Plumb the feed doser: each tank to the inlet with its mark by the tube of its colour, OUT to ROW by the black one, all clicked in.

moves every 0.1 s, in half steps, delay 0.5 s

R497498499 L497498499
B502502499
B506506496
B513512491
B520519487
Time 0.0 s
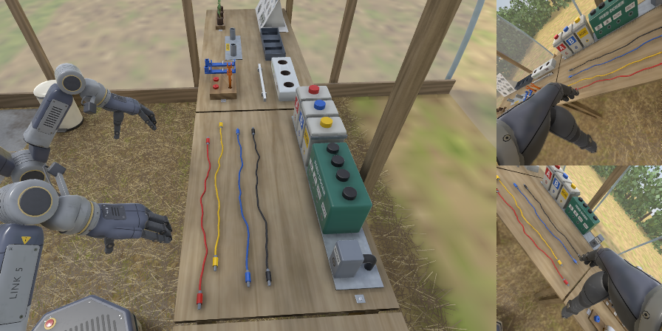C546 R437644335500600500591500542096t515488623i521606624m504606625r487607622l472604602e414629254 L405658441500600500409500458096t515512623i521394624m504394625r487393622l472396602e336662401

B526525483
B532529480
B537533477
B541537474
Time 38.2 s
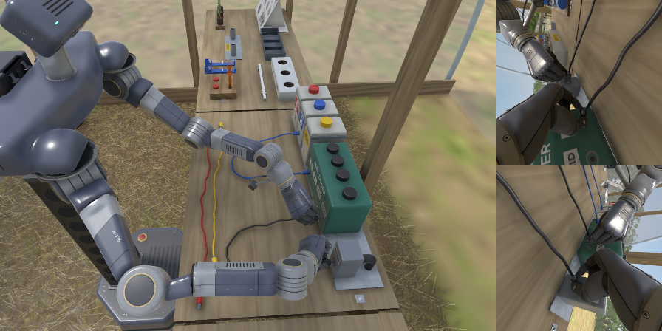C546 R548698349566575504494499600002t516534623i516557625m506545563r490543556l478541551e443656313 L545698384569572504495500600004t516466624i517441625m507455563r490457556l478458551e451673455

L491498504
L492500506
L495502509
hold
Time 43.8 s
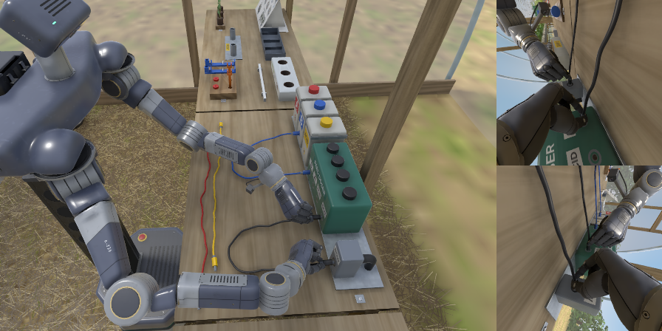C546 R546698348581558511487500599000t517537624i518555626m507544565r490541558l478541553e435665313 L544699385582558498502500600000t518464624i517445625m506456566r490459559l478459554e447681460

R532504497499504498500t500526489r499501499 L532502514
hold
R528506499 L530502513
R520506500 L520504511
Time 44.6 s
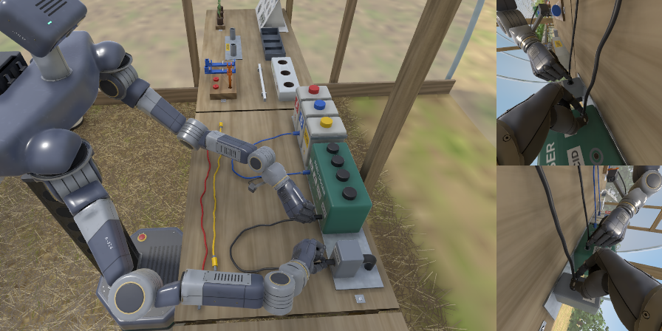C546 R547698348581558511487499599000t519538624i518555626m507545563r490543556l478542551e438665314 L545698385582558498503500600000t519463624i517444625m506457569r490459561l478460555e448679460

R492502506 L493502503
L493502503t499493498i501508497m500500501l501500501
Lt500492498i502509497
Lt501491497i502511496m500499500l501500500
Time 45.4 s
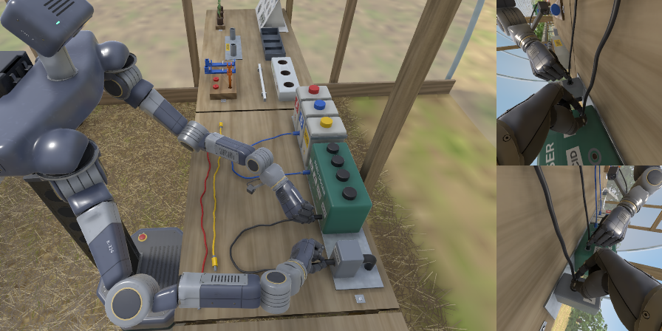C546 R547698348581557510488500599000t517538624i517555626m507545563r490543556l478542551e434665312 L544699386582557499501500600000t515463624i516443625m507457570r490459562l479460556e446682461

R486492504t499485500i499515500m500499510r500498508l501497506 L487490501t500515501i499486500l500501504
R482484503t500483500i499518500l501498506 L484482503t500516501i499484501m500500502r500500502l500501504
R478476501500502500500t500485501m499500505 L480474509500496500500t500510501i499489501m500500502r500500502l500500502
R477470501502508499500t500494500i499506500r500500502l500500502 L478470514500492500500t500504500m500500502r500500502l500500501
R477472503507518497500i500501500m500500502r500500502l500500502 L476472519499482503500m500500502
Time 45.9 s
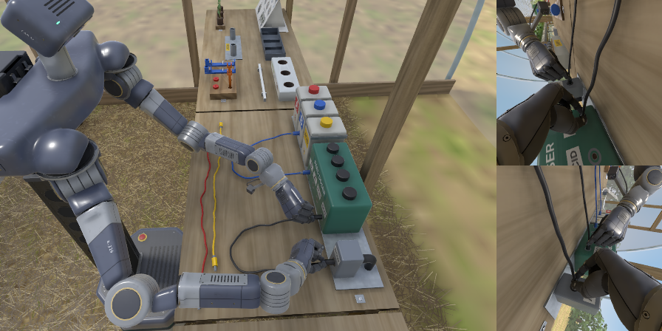C546 R546698348581557510488500599000t515538624i516555625m507545564r490542557l478542552e433666312 L544699386582557499501500600000t515463624i516443625m507456569r490459561l479460556e445682461

R476476506510528493500m500500501e454510483 L475474522499474503500r500501501
R473478507510532493500 L471476528498470501500r500501501
R468478507510534493500 L469476539498468501500m500501501
R465478509508534492500 L465478550496466502500i500501500
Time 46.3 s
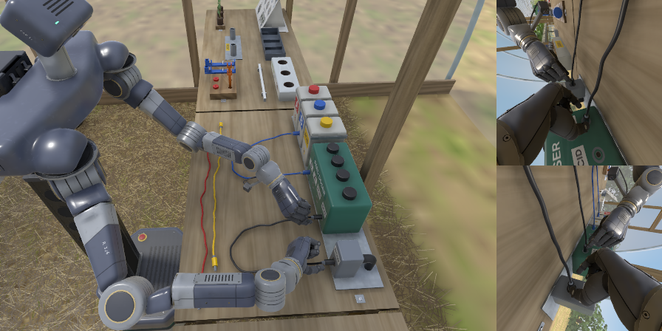C546 R543694348581557509489499599022t515521624i515572625m506544573r490540564l479539558e429665309 L540695386582557500500500600022t515478625i515428626m507456572r490459564l478461559e444684461

R463482509508534492500 L463480555497468503500
R463486509506528493500 L463484555499472503500
R464488513507522495500 L465488554500476500500
R466488512505524496500 L465490554499476503500
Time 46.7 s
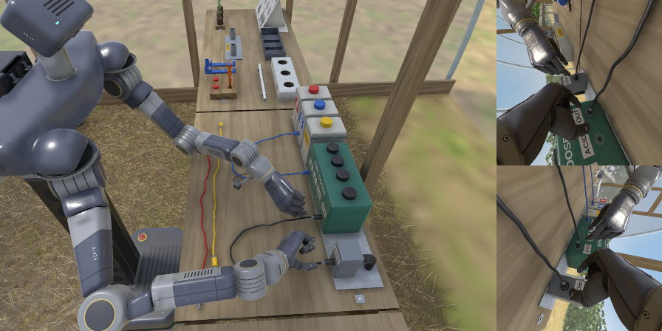C546 R537689348584554495510492599022t515521624i515573625m506544574r490540566l479539560e418667305 L535690392580558515480501598022t515479624i515427626m507456573r490460566l478461559e439688460

R461488510503528497500 L459490568499474503500
R456490508503532497500 L451492580499472503500
R451492508501532497500 L448494588499472503500
R451494508502530499500 L447494588498472501500
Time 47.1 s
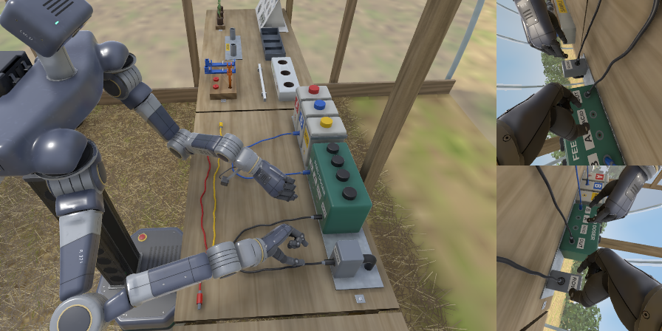C546 R530686349584550479532486594022t515521624i515573625m506544574r490540566l479539560e409666302 L527686405574560531459503591021t515479624i515428626m507457574r490460566l478461559e433692461

R454496509500528500500 L447498588499474503500
R454500509501526502500 L448500588499476503500
R452502510501526502500e476536580 L451502589501476502500
R452502510500526504500e475528574 L451504589501476502500
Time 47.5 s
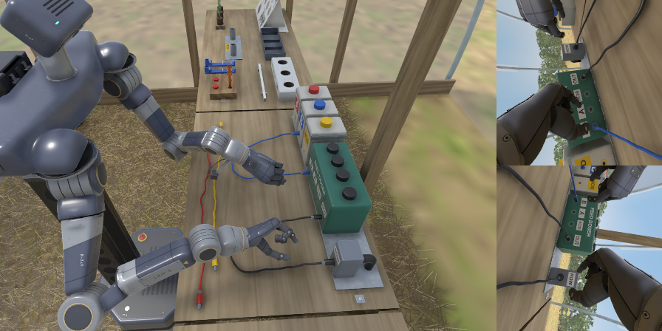C546 R521684351579549463550482584022t515521624i515573625m506544574r490540566l479539560e400689321 L517684420565562544442503581021t515479624i515428626m507457574r490460566l478461559e425697464

R452502510500526504500e479518557 L449504589499476503500
R452504510500524504500e482506525 L449506589499476503500
R453506507502524506500e489500500 L450508587499478503500
R455508506502524506500e498496490 L450508587499478503500
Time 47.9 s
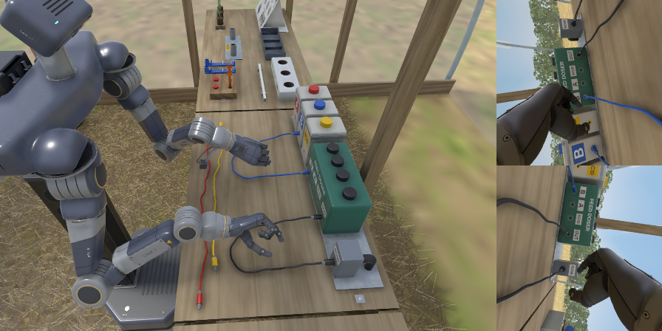C546 R510684352570550449567481572022t515521624i515573625m506544574r490540566l479539560e394700340 L505684440555563555427504568021t515479624i515428626m507457574r490460566l478461559e415702468

R456510508501524508500e504496489 L451510589500476500500
R454510509503526507500e510498493 L451512589500476500500
R454512509503526507500e514502498 L451514589499476503500
R456514508504526509500e518504507 L450514587499476503500
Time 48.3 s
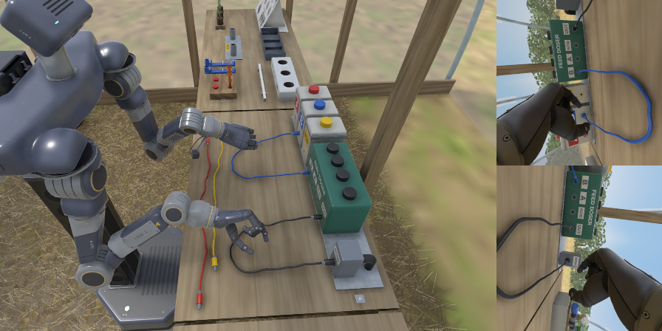C546 R499685354557552437580483558022t515521624i515573625m506544574r490540566l479539560e390702346 L494685460543565563416503554021t515479624i515428626m507457574r490460566l478461559e403705472

R457516507505528511500e519508520 L452516586499474503500
R457518507507530512500e518510531 L454520585499474503500
R459522507507532512500e512514547 L457522582498472501500
R463524505507532512500 L460522574498470501500
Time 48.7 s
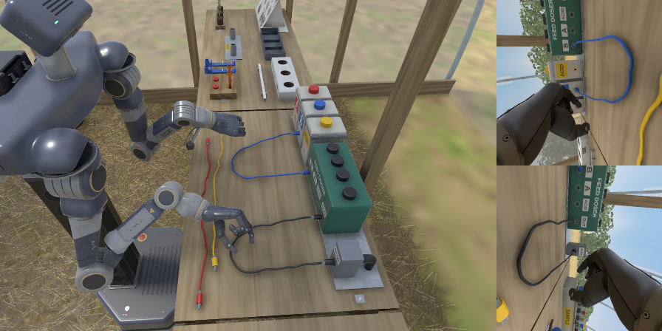C546 R489687355542556429590486541022t515521624i515573625m506544574r490540566l479539560e391701343 L483688480531566569408503539021t515479624i515428626m507457574r490460566l478461559e389705473

R471522504509530511500 L469522559499472503500
R482518503508526509500 L479520542499476503500
R488518503506516508500 L487518525498484501500
R492514501504508505500 L490514513500492500500
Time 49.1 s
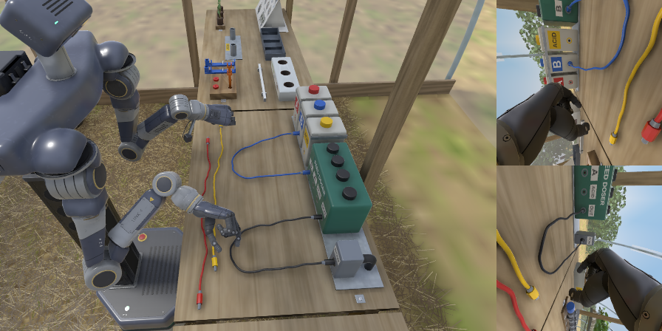C546 R479691356521562425598492520022t515521624i515573625m506544574r490540566l479539560e395703349 L472692499516567572402502520021t515479624i515428626m507457574r490460566l478461559e378704471

R495508498 L493508505500496500500
R497506497500502500500 L497504499
L499502498
hold
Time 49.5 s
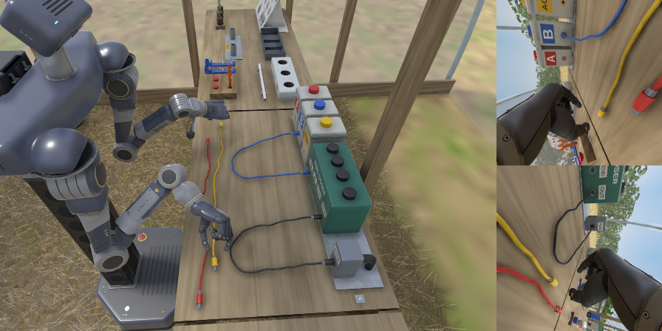C546 R473696358500568427600499499022t515521624i515573625m506544574r490540566l479539560e393705364 L466697511501568573400501501021t515479624i515428626m507457574r490460566l478461559e376704470

hold
hold
hold
hold
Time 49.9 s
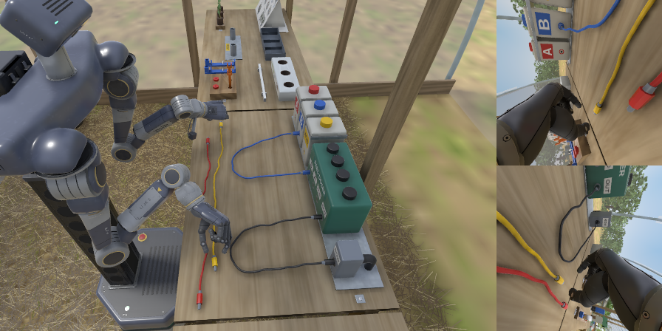C546 R472698357497569427600501496022t515521624i515573625m506544574r490540566l479539560e393705363 L465699512499568573400500498021t515479624i515428626m507457574r490460566l478461559e375703470

L499498498
R499500498
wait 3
R496514500499490498500t500504500i500496500e512490412 L501514497t500495500i500506500
R492530497499480498500e518472344 L502530495503498501500
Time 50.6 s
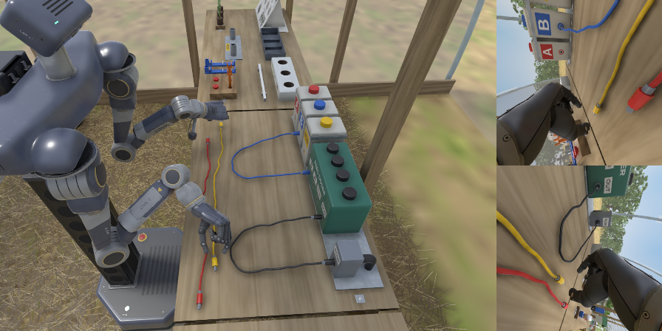C546 R472698357497568427600501497022t515521624i515573625m506544574r490540566l479539560e393705363 L465699512499569573400500498021t515479624i515428626m507457574r490460566l478461559e375703470

R489536490500476500500e509456348 L503536492503498501500t500495500i500506500
R486538488500476500500t500503500i500496500e501448376 L504534494t500495500i500506500
R489532494500482500500t500503500e502454408 L502530499500498500500i500506500
R493522499i500496500e507472451 L500522500t500496500i501506500
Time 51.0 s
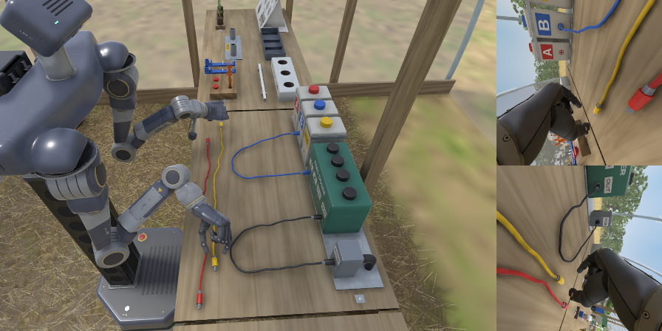C546 R473699358500568427600500500021t515522624i515572625m506544574r490540566l479539560e394704356 L465700512499569573400501498020t515478624i515429626m507457574r490460566l478461559e374703470

R497512503t500503500i500496500e507488482 L500512500t500496500i501507500
Rt500503500i500496500e503498497 L498504501t500495500i501506500
Rt500503500i500496500 Lt500499499i500503499
Rt500503500i500496500 Lt501493498i501508497m500500499r500500499l501500499
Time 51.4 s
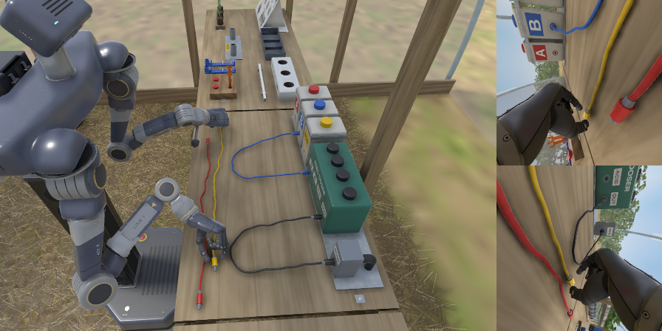C546 R471707355512568427599499516014t515526624i516567625m506544574r490540566l479539560e396694327 L466708510497568574400500496009t515471625i515437626m507457574r490460566l478461559e371702470

Rt500503500i500496500 Lt501486495i502514494m500500497r500500497l501500497
Rt500503500i500496500 Lt502482494i503517493
Rt499503500i500495500 Lm500500497r500500497
Rt500503499i500496499 Lm500500497r500500497l501500497
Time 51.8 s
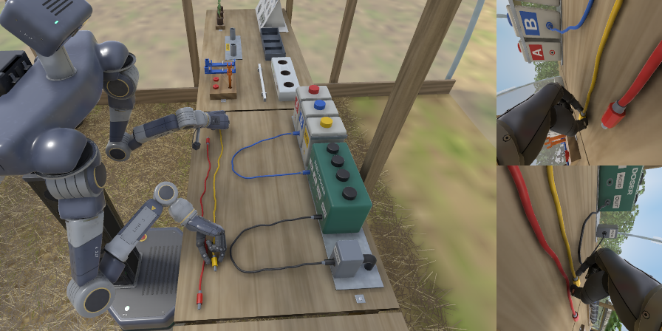C546 R471709356513568428599499517009t515529624i516563625m506544574r490540566l479539560e397692325 L466709510497568574400500496005t515469625i516441626m507457574r490460566l478461559e371702470

Rt501509497i502491496m500500498r500500498l500500498 Lm500500497
R503488501t502516495i503485494m500500497r500500497l501500497 L502488499m500500497r500500497
R512468502t502516495i503485494 L510470498m500500497r500500497l500500498
R520456507499492498500t501516495m500500497r500500497l501501497 L520456496502508499500
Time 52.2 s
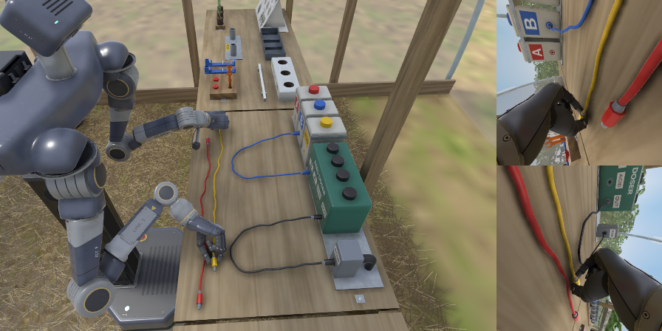C546 R471709356513568428599500517005t515531624i516560626m506544574r490540566l479539560e397692325 L466709511497568574400500496003t515468624i516443625m507457571r490460563l479461557e371702470

R528452510498478496500i502485494m500500497r500500497 L527452493503522497500m500500497r499499498l500499498
R536452513498470494500t502516495m500500497l501500498 L535452489503532497500
R543454514498468494500m500500497r500500497l500500498 L542454486502534495500
R552460519498468494500 L549460483502534495500m500499498r500499499l500499499
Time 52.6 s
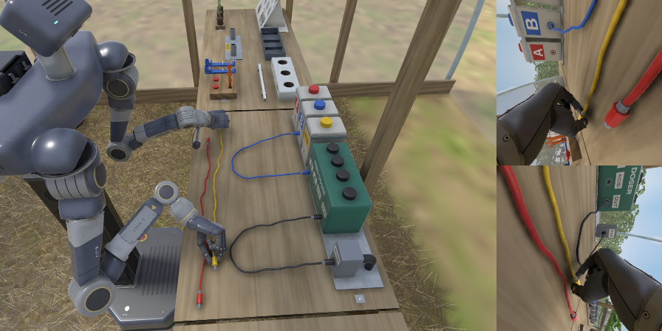C546 R472706356512568428599500517003t515533624i517558625m506544572r490540563l479539557e398694328 L467706510497568574400500496004t515468624i516443625m507457568r491460559l479461554e373703470

R558464523498468494500m500500497r500501497l500500498 L554466479502534495500
R561470526498466494500 L558470477502534495500
R562472528499466494500m500500497r500501498l500501498 L558472473503536497500m500499499r500499499l500499499
R561476530500466496500 L558476468501536497500
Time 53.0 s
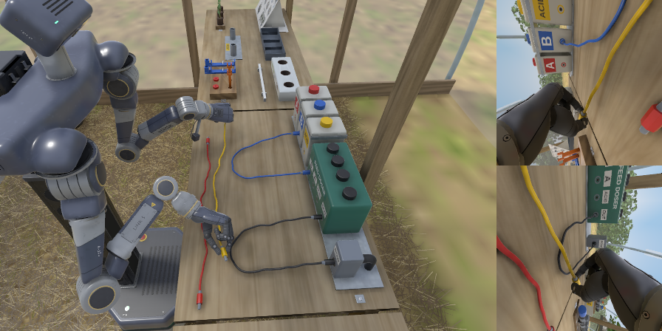C546 R481696359528566431593497536003t515533624i517558625m506544568r490540560l479540555e401694328 L476696508514566574401502517004t515468624i516443625m507456565r490459557l479460552e381704471

R560480533501466497500 L559480464499534498500
R559484536501468497500m500501498r500501499l500501499 L558484462499534498500
R553486538501468497500 L554488459499536498500
R548492540500466500500 L548494455499536498500
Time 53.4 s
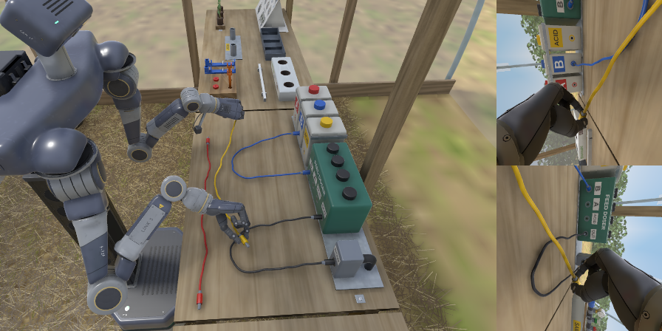C546 R495689364547564439582495558003t515533624i517558625m506544565r490541558l478540552e409692326 L490689502535564568410504542004t515468624i516443625m507455563r490459557l478459551e392705472

R544496542500466500500 L544498451498536501500
R539500544501466502500 L541500450499536503500
R534506544501466502500 L539504448499534503500
R532510543501468502500 L534510448499534503500
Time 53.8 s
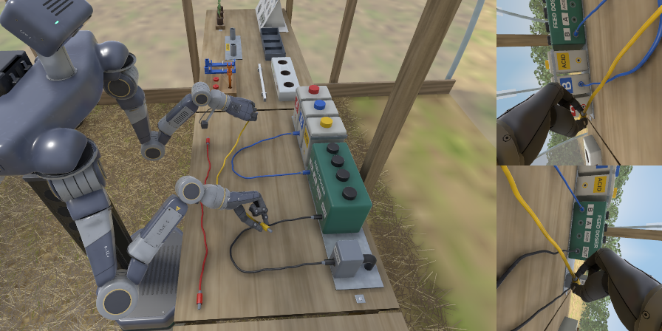C546 R509685373561564453565494576004t515533624i517558625m506545563r490542556l478541551e419686321 L504686493553564556424505565005t515468624i516443625m507455563r490458556l478458551e404704474

R530514544500468504500 L532512447500536504500
R528516545498466505500 L531514450500534504500
R528520540498466505500 L532520453500534504500
R529522538498468505500 L533524455502536506500
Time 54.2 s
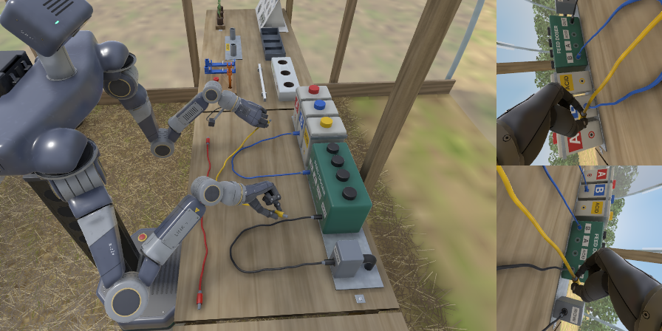C546 R519685383570564470543495590004t515533624i517558625m506545562r490542556l478542551e428678318 L514686482565565540444505583005t515468624i516443625m507455563r490458556l478458551e412702476

R530524535498468505500 L534524462502534506500
R530526530498470505500 L531526467502530506500
R528524525497474503500 L530524474502526504500
R523518518499482503500t503516495i502485495r499501499 L525520483501520502500
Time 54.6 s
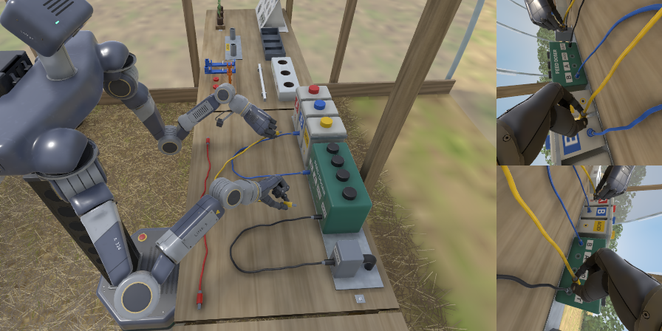C546 R526689393573567487520497598004t515533624i517558625m506545562r490542556l478542551e437668316 L522690470571567522467503595005t515468624i516443625m507455563r490458556l478458551e420700478

R516514513 L519516488
R508512509500498500500 L512510493
R505506507 L507506495
hold
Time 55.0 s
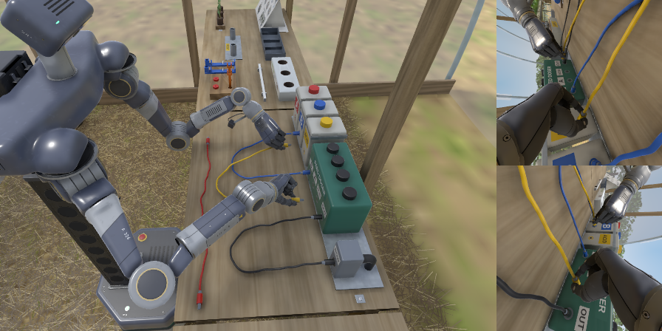C546 R533695401572569502498500600004t515533624i517558625m506545562r490542556l478542551e446661318 L530696461571570507490500600005t515468624i516443625m507455563r490458556l478458551e428696480

L500500500
hold
hold
hold
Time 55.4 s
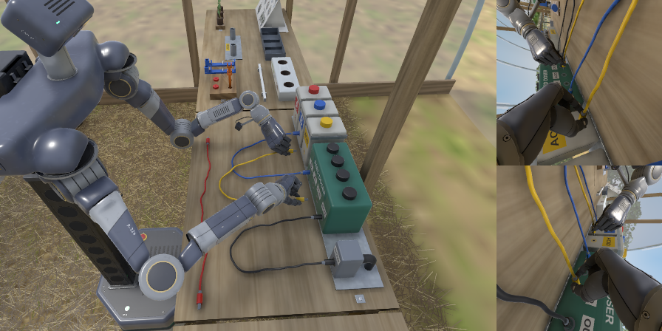C546 R537698403571570504494500600003t516533624i516558625m506545562r489543556l478542551e448661321 L533699459571570504494500600005t515468624i516443625m507455563r490458556l478458551e431694480

hold
R511500500499500503500 L509496501
R522500501499498503500 L518496501500502500500
R523498503501498502500 L520496500
R516498502e516492513 L516498502
R512498502 L509498501
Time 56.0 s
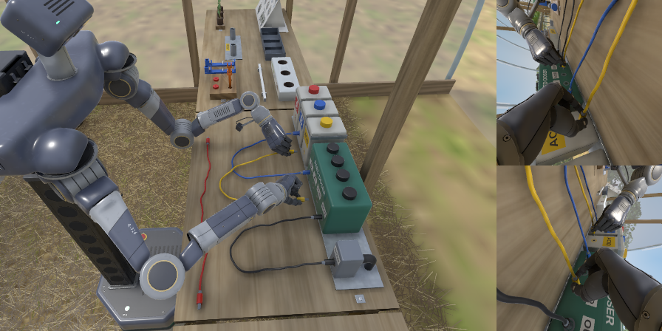C546 R537698403571570504494500600003t516533624i516558625m506545562r489543556l478542551e448661321 L534699459571570504494500600005t515468624i516443625m507455563r490458556l478458551e431694480

R507498501498500501500 L504498500
R504498500 L504498500
R504496500 L505498502
R505498502 L505498502
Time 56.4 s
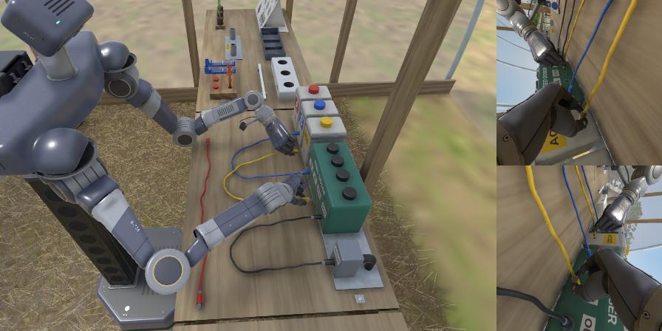C546 R542698403570571505493500600003t516533624i516559625m506545562r489543556l478542551e451660324 L538699459571570504495500600005t515468624i516443625m507455563r490458556l478458551e434692480

R507498501 L505498502
R506498499 L505498502
R504498498 L504498500
L503498501
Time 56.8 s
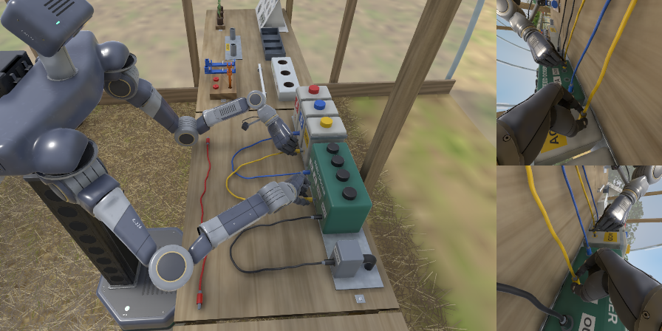C546 R543698403570572504493500600003t516533624i516559625m506545562r489543556l478542551e453659325 L540699459571570504495500600005t515468624i516443625m507455563r490458556l478458551e436691480

hold
hold
R504500500t502519493i503481492m500500501 L503500501t502479493i504519492r499499500
R508500499t503529487i505471485r500500501 L504500500t503469487i506529486l500500501
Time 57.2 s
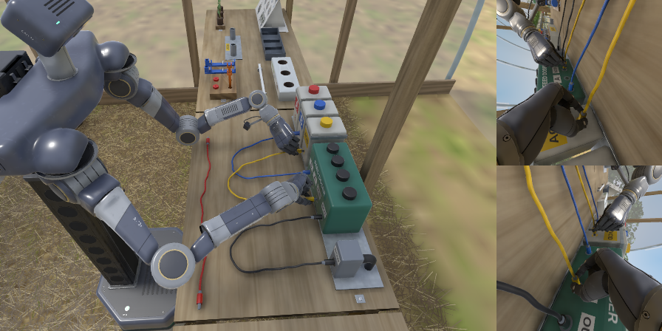C546 R545698403570572504493501600003t517533624i516559625m506545562r489543556l478542551e453659327 L541699460571570504495500600005t516468624i516443625m507455563r490458556l478458551e437690480

R512500497t503530486i506470484 L510500502t503468486i504531484
R515500496t503532486i506469484 L512500502t503468486i502531483
R519500494t502531486r500501500 L516500502
R519502494 L514502503
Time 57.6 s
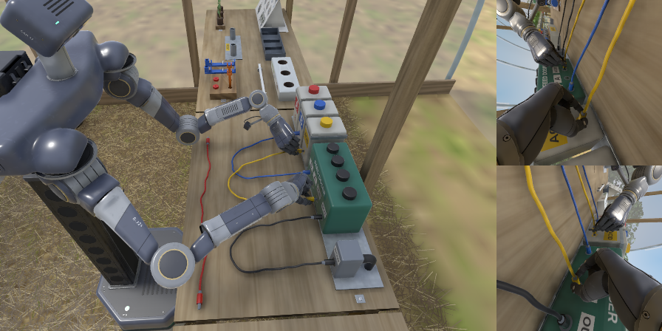C546 R545698403570572504493501600003t517533624i516558625m506545562r489543556l478542551e454659327 L541698460571570504495500600004t516468624i518443625m507455563r490458556l478458551e437690480

R515500494 L512498503
R515500494
hold
hold
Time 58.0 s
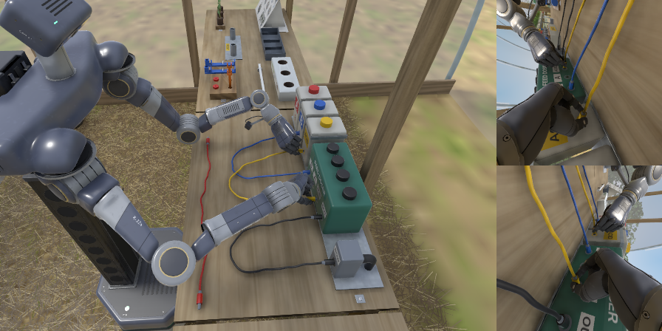C546 R546698403569572505493500600002t518534624i516558625m506545563r490543556l478542551e455660328 L543699460571571503496500600003t516467624i516443625m507455563r489457556l478458551e438689480

R509500496501502497500t500524490i505476489 L506500504501500497500t501475490i505525488
R502500499500500496500t500508497i502491497 L501498502500500496500t500491497i501509497
R499500498501500491500t500499500i500501500 L499500503499500494500t500501500i500499500
R497502497502498488500t500498500i500502500 L494500502500502489500t500502500i500498500
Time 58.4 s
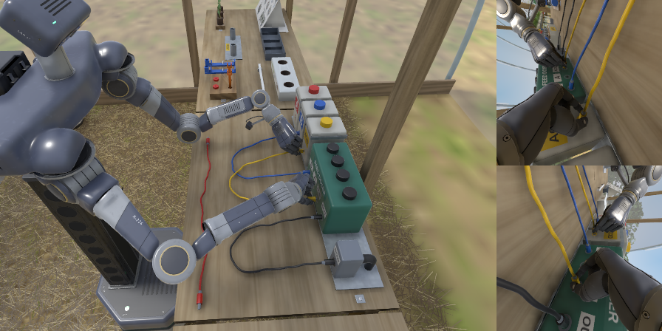C546 R547698403569572505493500600002t518534624i516558625m506545563r490543556l478542551e455660329 L543698460571571503496500600003t517467624i516443625m507455563r489457556l478458551e439688480

R488502497502496484500t500497500i499503500 L486502504500506485500t500503500i500497500
R477502497501494482500 L480504504500506485500t500503500i500498500
R475502498501494482500e471522484 L477502503500506485500i500498500
R480500498502496484500 L481500502501504487500t500499500
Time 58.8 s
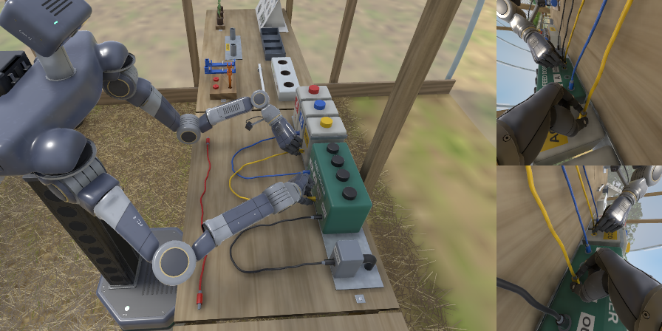C546 R546698403571570505492500600004t518533624i516559625m506545563r490543556l478542551e454661328 L543699459572569503496500600005t517468624i516442626m507455563r489457556l478458551e438689480

R487500501501498491500 L490500502501502491500t500499500i500498500m500500501r500500501l500500501
Rt499500500i500501500m500500503r500499502l500499501 Lt499499500i499498500m500502504r500501502l501502504
Rt498500500m500499507r500497504l501498505 L498500501t498500500m500503506r500502506l501502505
Ri500501500m500499504r501496505l501499504 Lm499501505r500501504
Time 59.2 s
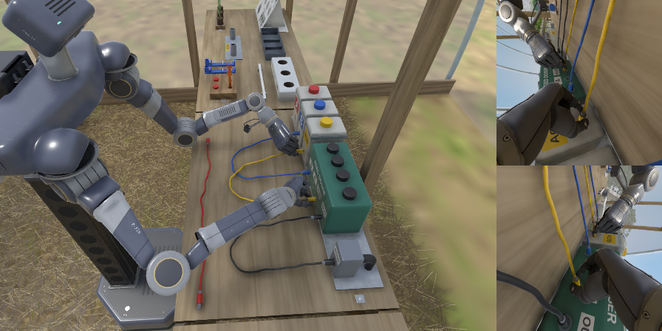C546 R544699403579561509489500599008t518530624i515562625m506545563r490543556l478542551e448666324 L540699460580560500500500600010t517471624i516439626m507455563r489457556l478458551e432694480

Rt498500501i500501500m500498505r500499506l501499503 Ll500500503
Rm500499504r500500504l501498503 Lm500500502r500500502
Rm500499504r500501503l501498503 Lm500500502l500500502
R496496500r500500502 Lm500500502r500500502
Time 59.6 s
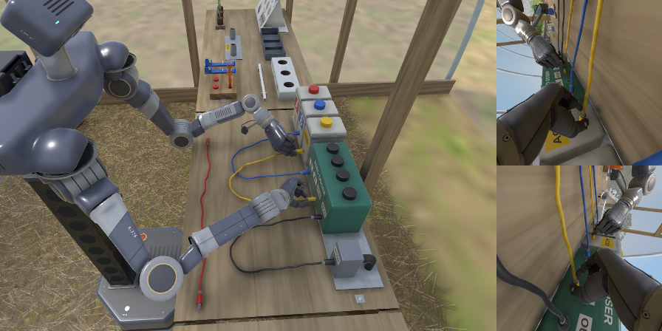C546 R542699403581557510488500599009t517530624i515563625m506544566r490542558l478540552e446667324 L539699460582557499501499600009t516470624i515436626m507457566r490459559l478460555e430695480

Rm500501502r500500502 Lm500500502r500500502l501500501
Rl500501501 Lm500500502r500500502l501500501
R498500501 Lm500500502
Rl500501501 Lm500500502
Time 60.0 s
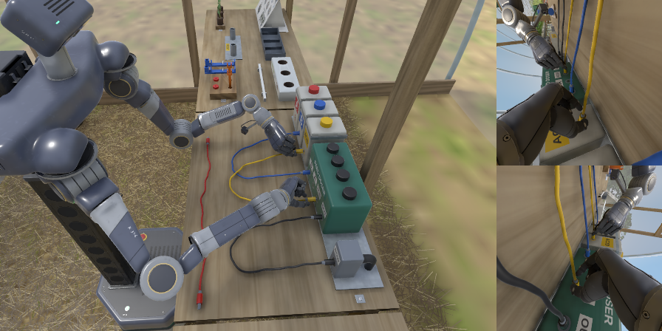C546 R542699403581557510488500599009t516530625i515564625m507543572r490540564l479538557e446667324 L539699460582557499501499600009t515470624i515436626m507457570r490459563l478460558e430695480

Rt499506500i500495500 Lt500496501i501507500m500499502r500501501l500501501
R499500503502500499500m500500501l500500501 L500500500498500501500
Rt500506500i501495500 Lt500496500i501507499
Rt500501499i501495500 Lt500494500i501507500
Rt500501499i500495500 Lt499494500i500502500
